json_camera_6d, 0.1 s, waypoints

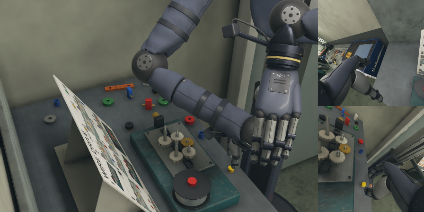R 214 150 1109, -1 78 62, 7 -62 78, 33, tips 15 23 124, 23 71 126, 6 71 125, -10 41 66, -22 39 60. L 192 59 734, 0 78 62, 26 -60 76, 96, tips 15 12 123, 21 -106 124, 4 -106 125, -13 -107 122, -28 -104 102. Camera 1739, 0 -78 -62
{"right": {"position": [0.214, 0.150, 1.109], "rotation": [-0.997, -0.052, 0.054, 0.074, -0.621, 0.781], "gripper": 0.033, "thumb": [0.015, 0.023, 0.124], "index": [0.023, 0.071, 0.126], "middle": [0.006, 0.071, 0.125], "ring": [-0.010, 0.041, 0.066], "little": [-0.022, 0.039, 0.060]}, "left": {"position": [0.192, 0.059, 0.734], "rotation": [-0.966, -0.163, 0.201, 0.259, -0.599, 0.758], "gripper": 0.096, "thumb": [0.015, 0.012, 0.123], "index": [0.021, -0.106, 0.124], "middle": [0.004, -0.106, 0.125], "ring": [-0.013, -0.107, 0.122], "little": [-0.028, -0.104, 0.102]}}

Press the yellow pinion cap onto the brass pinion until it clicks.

{"right": {"position": [0.214, 0.153, 1.112], "rotation": [-0.997, -0.054, 0.059, 0.080, -0.616, 0.784], "gripper": 0.033, "thumb": [0.015, 0.022, 0.125], "index": [0.023, 0.070, 0.125], "middle": [0.006, 0.070, 0.125], "ring": [-0.010, 0.041, 0.066], "little": [-0.021, 0.039, 0.060]}, "left": {"position": [0.192, 0.058, 0.734], "rotation": [-0.968, -0.158, 0.194, 0.250, -0.600, 0.760], "gripper": 0.096, "thumb": [0.015, 0.012, 0.123], "index": [0.021, -0.106, 0.124], "middle": [0.004, -0.106, 0.125], "ring": [-0.013, -0.107, 0.122], "little": [-0.028, -0.104, 0.102]}}
